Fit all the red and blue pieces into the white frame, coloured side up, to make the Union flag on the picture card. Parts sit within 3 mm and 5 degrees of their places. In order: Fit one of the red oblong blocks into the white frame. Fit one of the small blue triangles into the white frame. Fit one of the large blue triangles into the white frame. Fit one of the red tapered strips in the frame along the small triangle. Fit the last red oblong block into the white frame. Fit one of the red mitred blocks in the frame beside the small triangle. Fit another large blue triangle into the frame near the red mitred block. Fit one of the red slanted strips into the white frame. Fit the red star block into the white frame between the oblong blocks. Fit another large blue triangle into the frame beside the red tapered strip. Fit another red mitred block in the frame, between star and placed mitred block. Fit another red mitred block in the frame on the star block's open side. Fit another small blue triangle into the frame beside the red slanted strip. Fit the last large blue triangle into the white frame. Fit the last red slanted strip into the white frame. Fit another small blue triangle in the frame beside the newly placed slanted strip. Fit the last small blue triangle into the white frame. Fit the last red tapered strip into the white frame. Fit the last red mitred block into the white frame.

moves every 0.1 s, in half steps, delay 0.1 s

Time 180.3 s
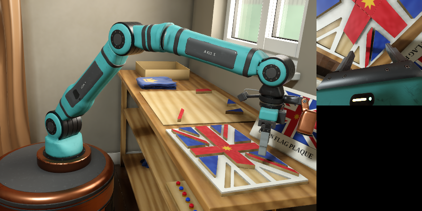C517 R581597474500600500536500593101

R422496606500450500500
R429496605500450500500
R438496606500450500500
R446496609500450500500
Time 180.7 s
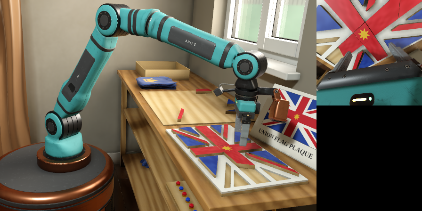C517 R568597492500600500507500600108

R454496610500450500500
R463496609502450499500
R470496610502450499500
R476496609502450499500
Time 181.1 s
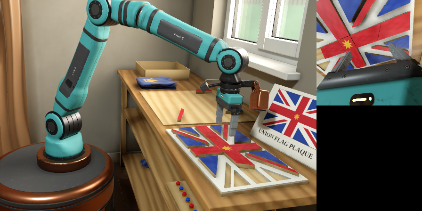C517 R561597510500600499478501598108

R486496612500450500500
R492498612501450502500
R502498614501450502500
R508498614503450501500
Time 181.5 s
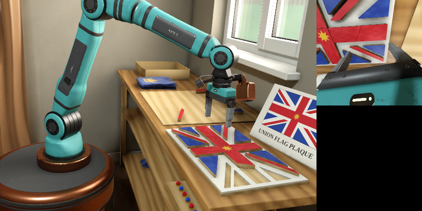C517 R558597526500600499454501589108

R517496614502448499500
R523496614502450499500
R533498616502450499500
R539496616502450499500
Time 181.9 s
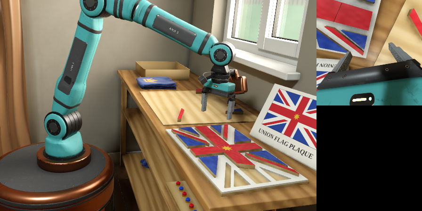C517 R561597547500600500428500569108

R546496617502450499500
R554496616500450500500
R562500617500450500500
R568504617500450500500
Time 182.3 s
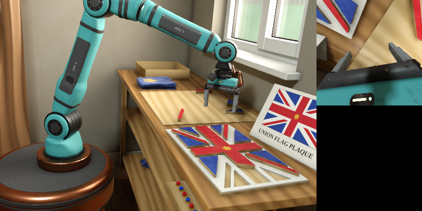C517 R568597566500600500411500546108

R569508610502450499500
R566512598502450499500
R556516578502456499500
R545518562502462499500
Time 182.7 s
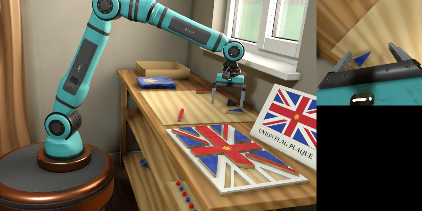C517 R580599584500600499402500518108

R530518542502472499500
R519518525502482499500
R507514512
R502510506
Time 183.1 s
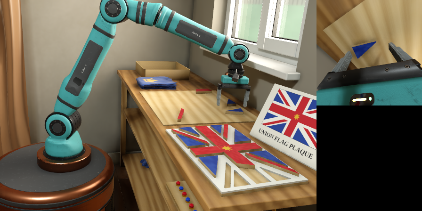C517 R587602593500600500400500499108

hold
R498500501
hold
hold
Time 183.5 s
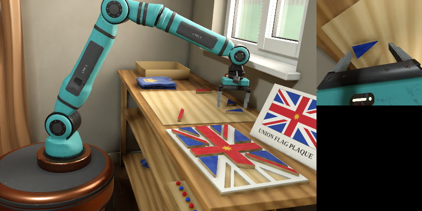C517 R587604593500600500400500498108

R497506499
R497514499
R498520501
R498518501
R498514501
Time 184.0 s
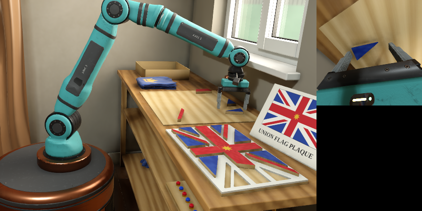C517 R587606593500600500400500498108

R496510500
R491506499
R480502499
R463498500
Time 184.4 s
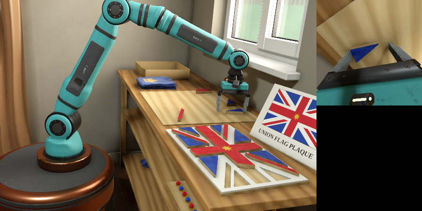C517 R587609593500600500400500498108

R445496499
R435496499
R428496497
R428498497
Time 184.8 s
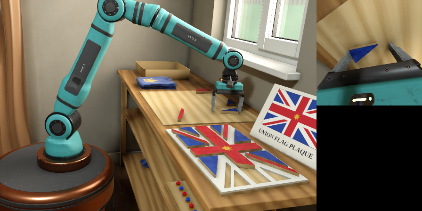C517 R581609593500600500400500498108

R428496497
R428496497
R428496497
R426498498
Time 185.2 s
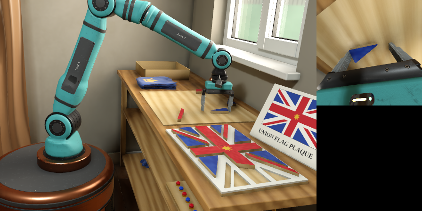C517 R570609593500600500400500498108

R430498499
R444496500
R463496500
hold
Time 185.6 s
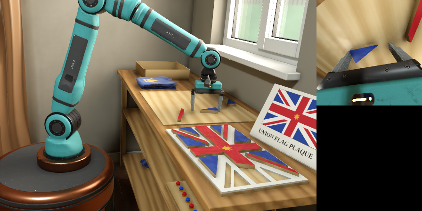C517 R557609593500600500400500498108

R494492500
R498488501
R500484500
R498476501500502500500
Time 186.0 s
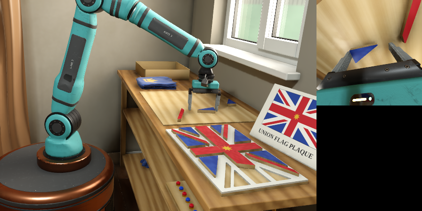C517 R555608593500600500400500498108

R500470500500508500500
R504464500500522500500
R509464501500540500460
R516470502500556500460
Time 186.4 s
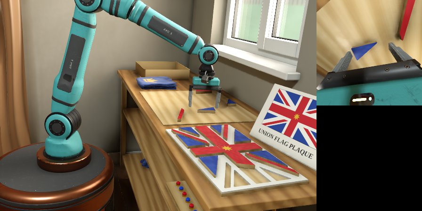C517 R555604593500600500400500503108

R522476502500568500460
R527486502500574500476
R527494502500576500500
R524500501500574500500
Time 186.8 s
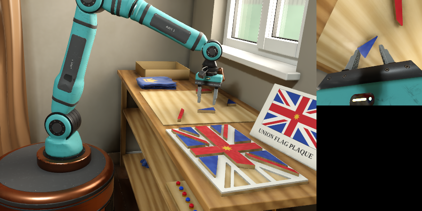C517 R558601593500600500405500532056

R522504502497572499500
R518508501497566499500
R513510501499558498500
R509510501500542500500
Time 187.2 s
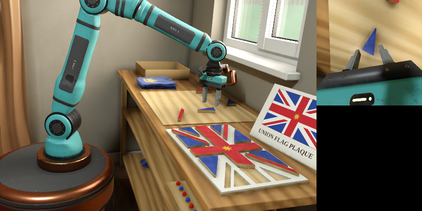C517 R563601593500600500430500572054

R504508498500528500500
R502506499
hold
R498500501
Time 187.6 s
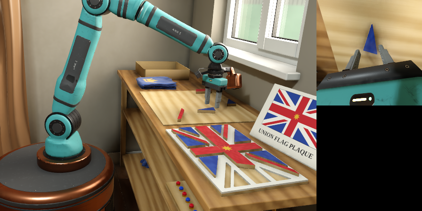C517 R565603593499600500446500584054

hold
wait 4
R499506503
R499514503
R500520504
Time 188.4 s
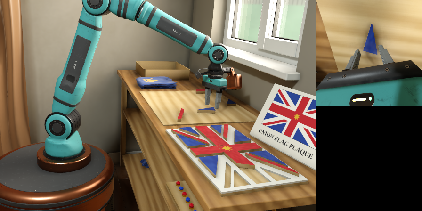C517 R565604593500600500447500585054

R499520503
R498516501
R497512499
R497506499
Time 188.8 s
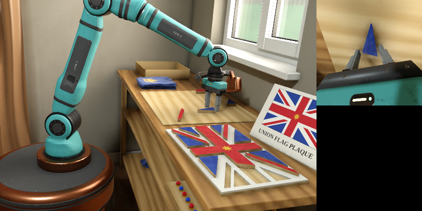C517 R565608593499600500447500585054

R498502501
hold
R498498501500500500460
R498498501500500500460
